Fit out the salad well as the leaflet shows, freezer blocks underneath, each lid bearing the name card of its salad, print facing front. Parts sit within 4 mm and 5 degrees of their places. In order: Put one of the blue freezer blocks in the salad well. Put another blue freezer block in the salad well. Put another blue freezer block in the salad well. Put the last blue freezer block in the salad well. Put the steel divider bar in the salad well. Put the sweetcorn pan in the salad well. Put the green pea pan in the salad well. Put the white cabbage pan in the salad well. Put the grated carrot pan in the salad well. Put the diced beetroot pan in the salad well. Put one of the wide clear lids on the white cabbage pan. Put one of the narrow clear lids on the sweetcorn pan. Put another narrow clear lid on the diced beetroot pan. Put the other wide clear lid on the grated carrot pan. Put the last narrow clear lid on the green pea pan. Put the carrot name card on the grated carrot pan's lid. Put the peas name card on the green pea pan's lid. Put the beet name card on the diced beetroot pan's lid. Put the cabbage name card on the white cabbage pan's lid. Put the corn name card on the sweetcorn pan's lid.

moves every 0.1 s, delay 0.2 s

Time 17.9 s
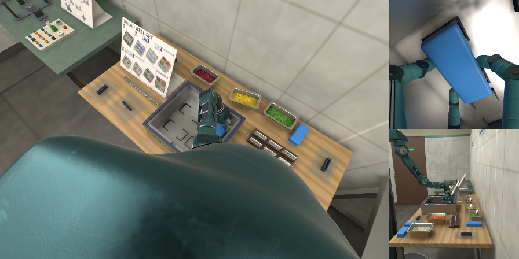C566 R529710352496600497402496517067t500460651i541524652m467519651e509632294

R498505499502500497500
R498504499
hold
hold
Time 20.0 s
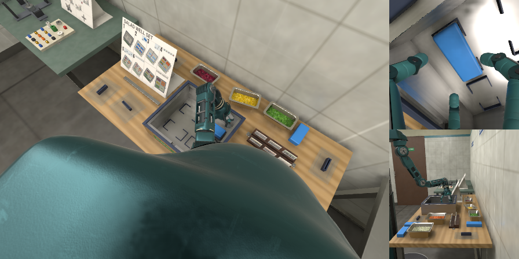C566 R530693351501600500402501519091t500446652i547527653m453527652e508635289

R547480476499517502500
R549488473500518502500
R548497469501519502500
R546501466501519501500
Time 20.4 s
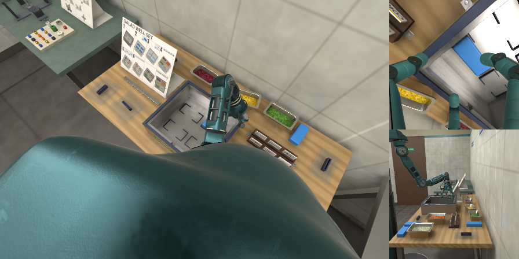C566 R544679344499600500407499536091t500446652i547527653m453527652e515635287

R543505463500519501500
R542506461501519501500
R539507459501519501500
R537507457501519501500
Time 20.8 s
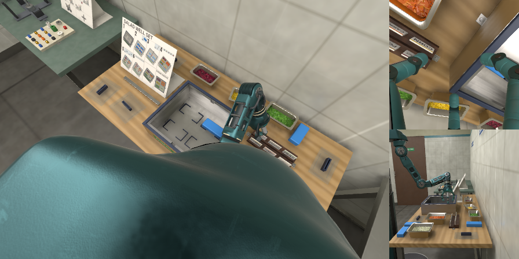C566 R563679331496600502420496560091t500446652i547527653m453527652e523636282

R533507455501519501500
R531507454501519501500
R527507453501519500500
R525507451501519500500
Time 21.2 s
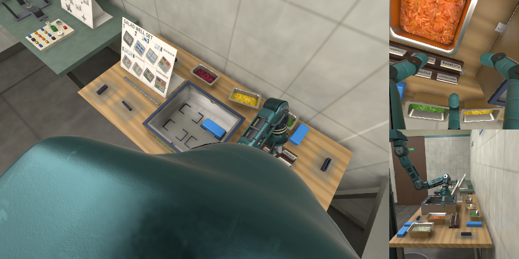C566 R578682313495600506439492579091t500446652i547527653m453527652e528638275

R522506450501519500500
R519506450501519501500
R515507450501519501500
R512508449502519500500
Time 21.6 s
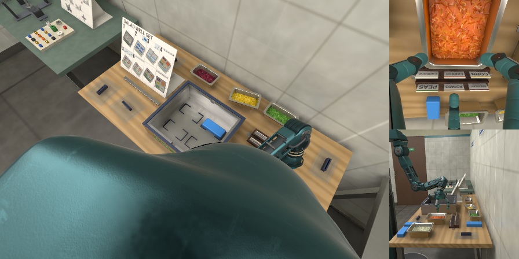C566 R589685294496599509462490592091t500446652i547527653m453527652e532639267

R510507449502519499500
R507507448501520500500
R503507449501519500500
R501507449501519500500
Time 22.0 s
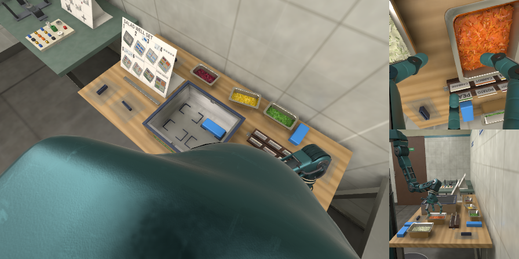C566 R594688273499599513489487598091t500446652i547527653m453527652e533640259

R498507450501519499500
R495507451501519500500
R492507451501519500500
R490507451501519499500
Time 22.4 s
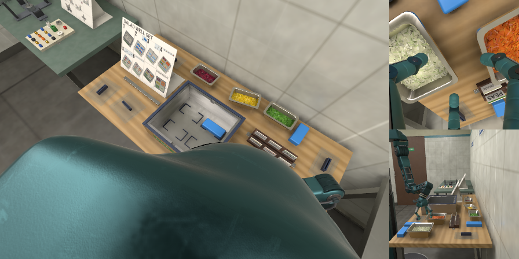C566 R595691252503599516516484597091t500446652i547527653m453527652e532641252

R487507453501519499500
R484507455501519499500
R484506459501518499500
R484506464501516499500
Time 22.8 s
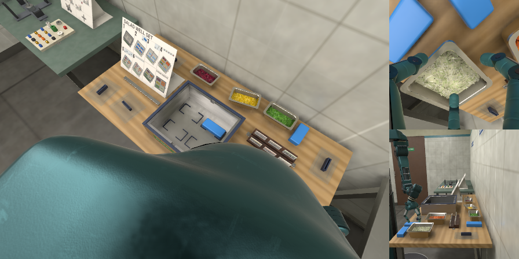C566 R591694232508598517541481589091t500446652i547527653m453527652e529642246

R487505474501512500500
R490503483500508500500
R495501492
hold
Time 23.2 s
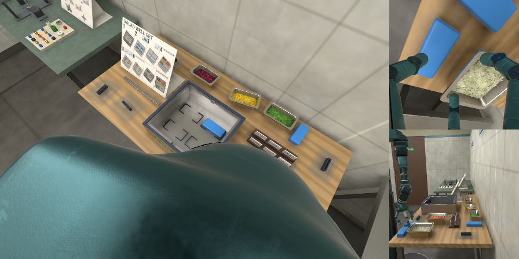C566 R585696217513598517560479577091t500446652i547527653m453527652e526643242

hold
R500500500
R500501499
R501507498
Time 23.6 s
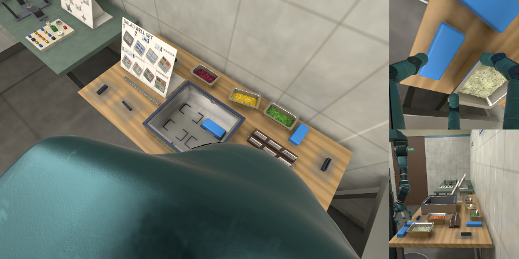C566 R584696215513598516562479576091t500446652i547527653m453527652e525643241

R503514497500501500500
R504523496
R504529495
R502529497
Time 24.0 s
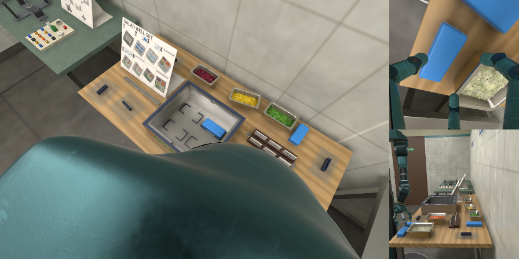C566 R584699215513598516562479575091t500446652i547527653m453527652e526643241

R501525499
R500518500
R500512500
R500506500
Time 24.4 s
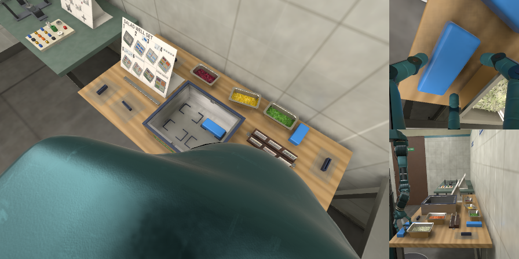C566 R585710213513598516563479575091t500446652i547527653m453527652e527642240

hold
hold
Rt500503500i498499500m502499500
Rt500509500i493496500m507496500
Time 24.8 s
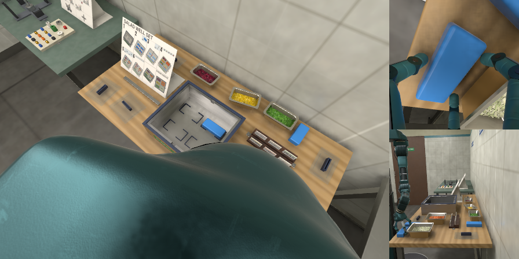C566 R586714213513598516563479575091t500446652i547527653m453527652e528642240

Rt500512500i490494500m510494500
Rt500511500i490494500m510494500
Rt500501500i498499500m502499500
Rt500506498i492496498m508496498
Rt500511497i486492496m514492496
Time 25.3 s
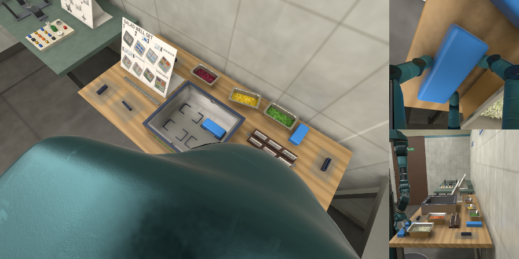C566 R586714213513598516563479575076t500454653i540523653m460523653e528642240

Rt500513497i485491496m515491496
Rt500517497i484491496m516491496
hold
R500499500
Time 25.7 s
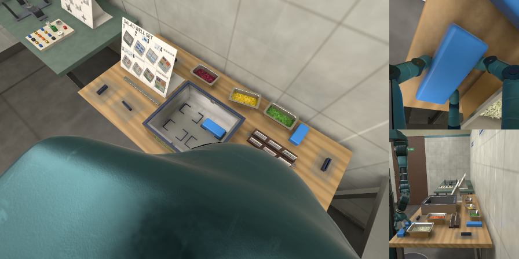C566 R586714213513598516563479575068t500452652i534520651m465520651e528642240

R500493500
R500484500
R500470499
R501458499500498500500
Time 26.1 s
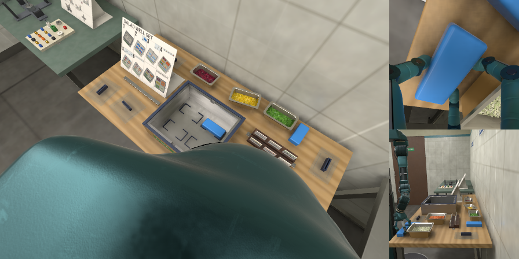C566 R585712213513598516563479575066t500452652i532519651m467519651e528642240

R507452498500492500500
R514452499500486500500
R518460505500482500500
R520469515500481501500
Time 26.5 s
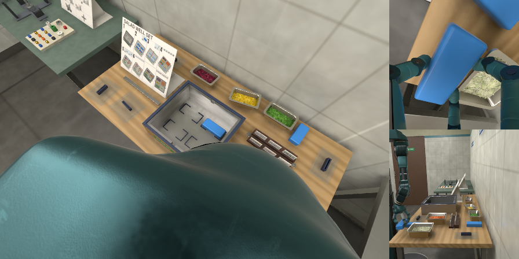C566 R587695213513598517557479579065t500452652i532519651m468519651e528642240

R519480527500481501500
R518487536500480500500
R515494544500480500500
R513496547500481499500
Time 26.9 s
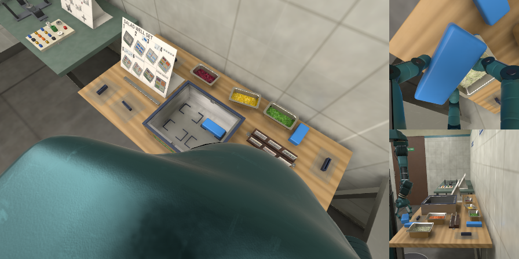C566 R595684221507598519534480592065t500452652i532519651m468519651e534640241

R510498550501481500500
R508498550501481500500
R505498550501480500500
R503497551500480499500
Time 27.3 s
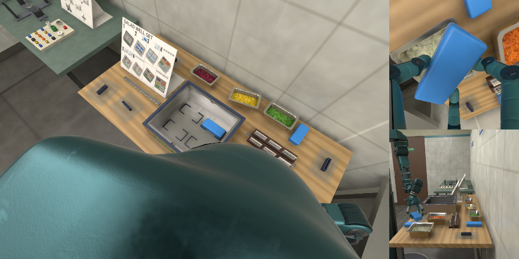C566 R600683240501598520508480598065t500452652i532519651m468519651e536640246

R499497551500481499500
R497497552501481500500
R494498551501481500500
R491497550501480500500
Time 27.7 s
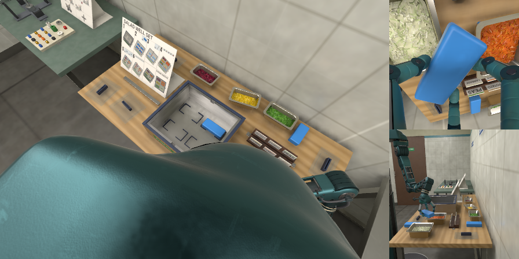C566 R600682261496598520481480596065t500452652i532519651m468519651e536639253

R487498549500481500500
R485497549500481500500
R482498549501481500500
R480497549501480500500
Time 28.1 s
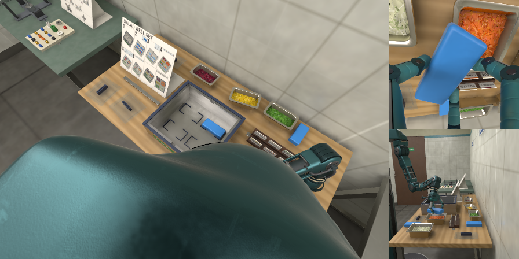C566 R596681281490598518455480587065t500452652i532519651m468519651e535639260

R477497547501480500500
R475497545500481500500
R472498544500481500500
R470498543501481500500
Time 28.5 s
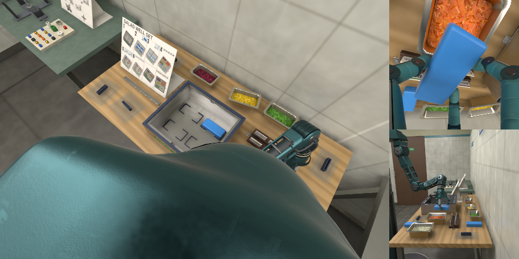C566 R587680301486598515433480571065t500452652i532519651m468519651e533639267

R467498542501481500500
R465497540501481500500
R462497538500480500500
R461497535500480500500
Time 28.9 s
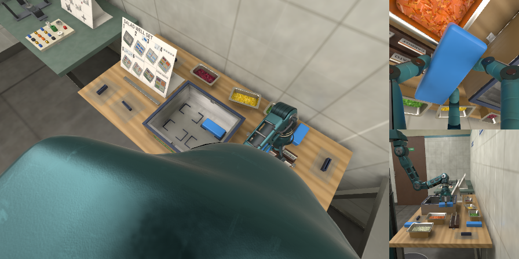C566 R575680318483598510416480550065t500452652i532519651m468519651e529638273

R458498533500481501500
R456498531501481501500
R455498529501481500500
R454497526501481500500
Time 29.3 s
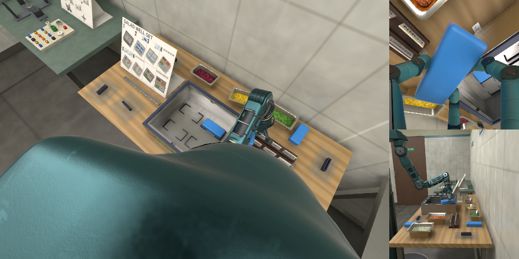C566 R558679332480598505405480526065t500452652i532518651m468519651e523638278

R452497523500481500500
R450497521500480501500
R449498519500480501500
R448497516500481500500
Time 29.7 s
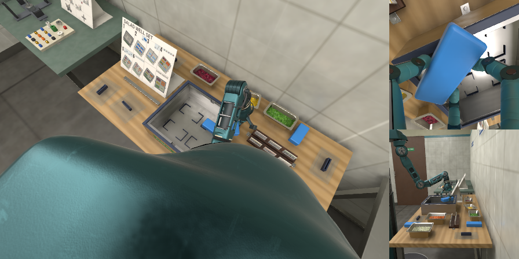C566 R539678343480598499402480499065t500452652i532518651m468519651e516638282

R447497513501481500500
R446497510501481501500
R445499506500480501500
R445500504500481500500
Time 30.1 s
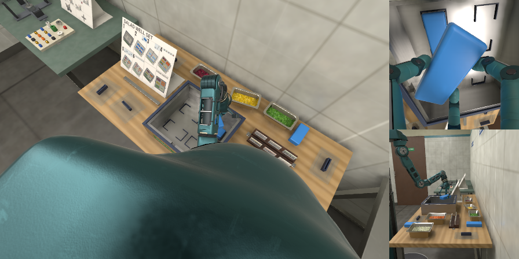C566 R517678349481598494406480472065t500452652i532518651m468518651e509637284

R445503500500481500500
R445506498500481501500
R446513494500481501500
R449519492500482501500
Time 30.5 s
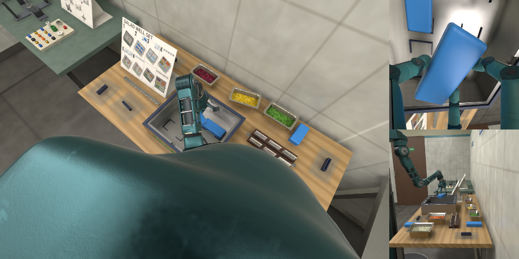C566 R495678350483598489417480447065t500452652i532518651m468518651e501637285

R455530491500484500500
R463539492501487501500
R476544493501491501500
R488543496
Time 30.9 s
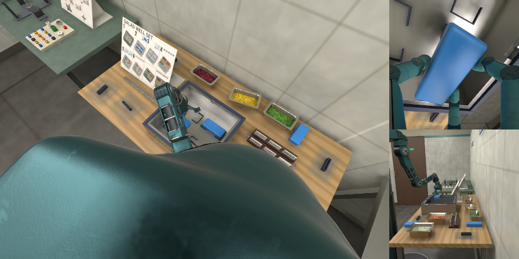C566 R475688347487598484433480429065t500452652i532518651m468518651e494637282

R497534499500499500500
R500524500
R501511501
R501503500
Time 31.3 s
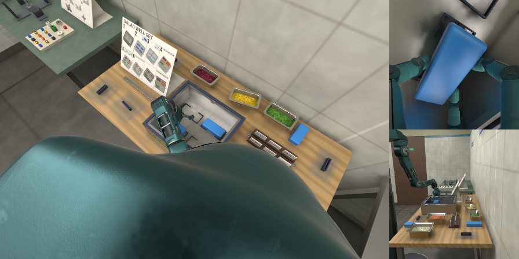C566 R470704345487598483438479425065t500452652i532518651m468518651e492637281

hold
hold
R500502500500499502500
R499506500499499504500
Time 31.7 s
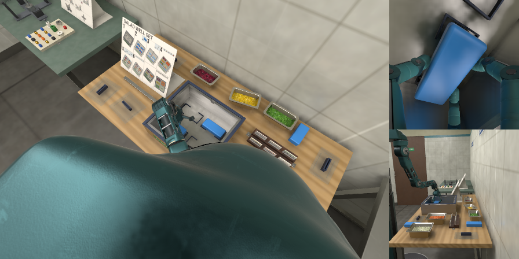C566 R470706345487598484437479425065t500452652i532518651m468518651e492637281

R500507500
R500505500
R500503500
R500502500
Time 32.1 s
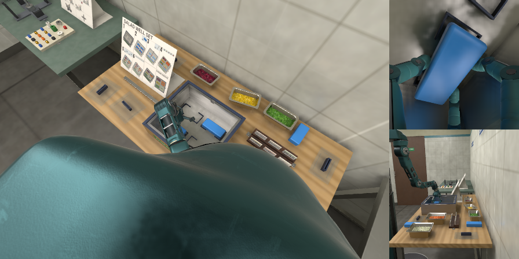C566 R470709345484597483439476424065t500452652i532518651m468518651e492637281

R502501500
R505501500501500499500
R504502500501500497500
R500503500502500496500
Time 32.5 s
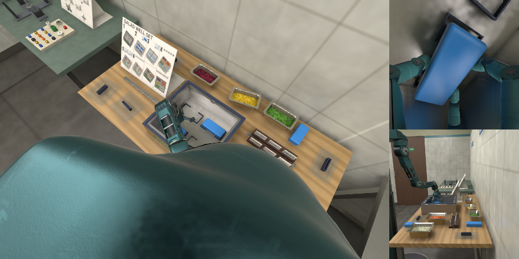C566 R470709346484597483439477424065t500452652i532518651m468518651e493637282

R498505499502500496500
R497506499502500497500
hold
R499501500
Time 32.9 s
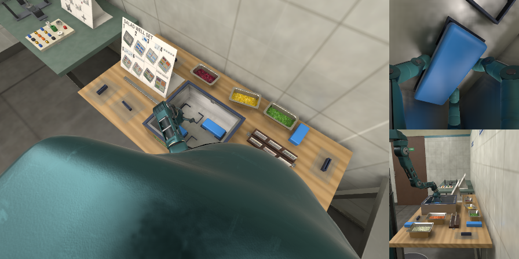C566 R471712345489598485438481424065t500451652i532518651m468518651e492637281

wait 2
Ri490494497
Rt500513498i495497499m504498499
Rt500503500i506503501m494504501
Rt500496500i513508501m486508502
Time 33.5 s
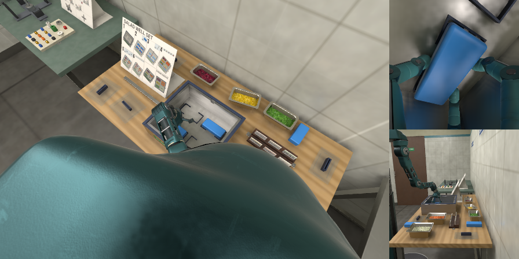C566 R470712346490598486438483424065t500452652i532518651m468518651e491637281

Rt500495500i514508501m485508501
Rt500495500i513508501m488507501
Ri505503500m495503500
Rm499500500
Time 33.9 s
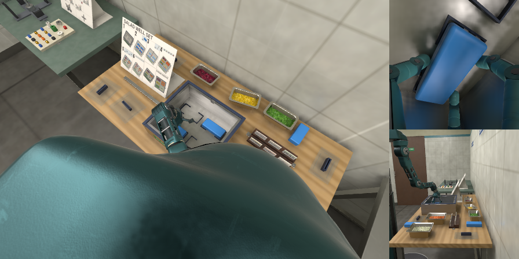C566 R470712345489598486438483424082t500449652i542524652m458524652e491637281

R500499500i499499500
R500491500
R500480500
R504466500500501500500t500501500
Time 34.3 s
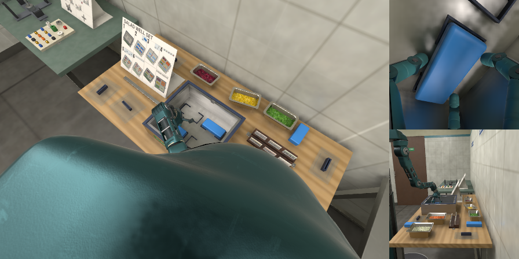C566 R470712345489598486438482424092t500446652i547527653m453527652e491637281

R510457500500502500500
R521455501500504500500
R532458501500507499500
R542465500500509499500
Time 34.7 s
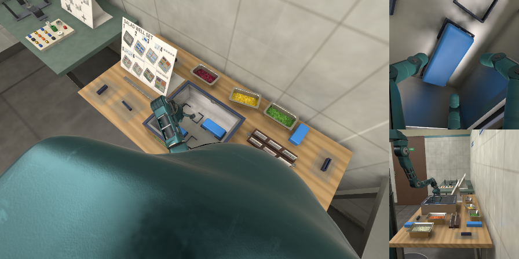C566 R473697346489599487436483425091t500446653i547527653m453527652e493638279

R548473498500510499500
R552481495500511499500
R554486492500512499500
R555491488500513498500
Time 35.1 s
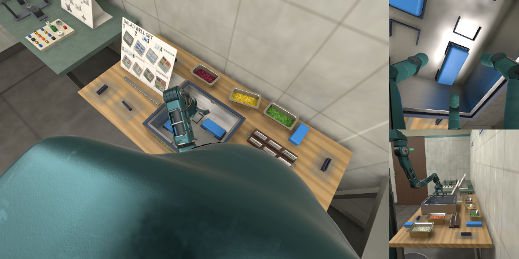C566 R490684345488599489427484434091t500447653i546527653m453527652e498640277

R554494486501513498500
R552496482501513498500
R551497479501513498500
R550498475500514498500
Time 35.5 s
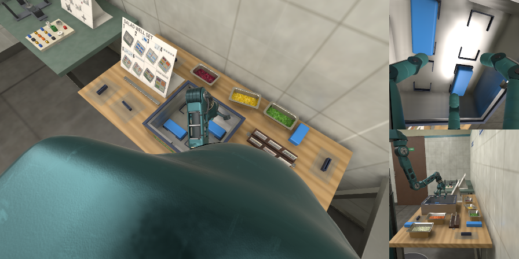C566 R512680340488599493416486448091t500447653i546527653m453527652e505641274

R549497472500514498500
R547497469500514498500
R544497466500514498500
R542498463500514498500
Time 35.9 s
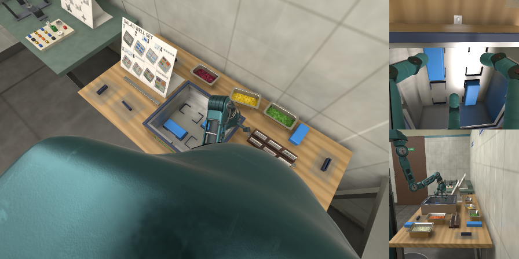C566 R532679330489599496407488465091t500447653i546527653m453527652e509643267

R539498461500514498500
R536497458500515497500
R533497456500515497500
R529497453499515498500
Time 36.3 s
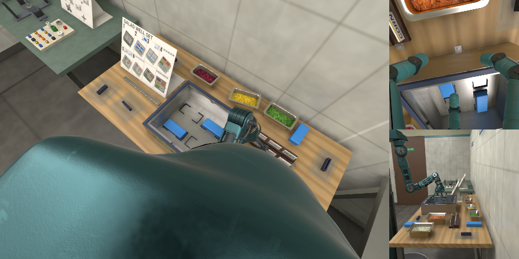C566 R549678315490599499402490485091t500447653i546527653m453527652e511644259

R526497451499516498500
R522497449499516497500
R518497447499516497500
R513497446499517498500
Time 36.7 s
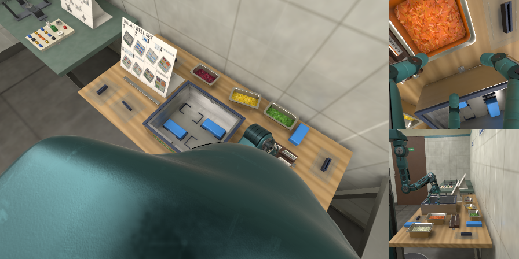C566 R561677295492600501401492507091t500447653i546527653m453527652e509645252

R509497445499517498500
R504497444499517498500
R499498444499518497500
R494501445498518497500
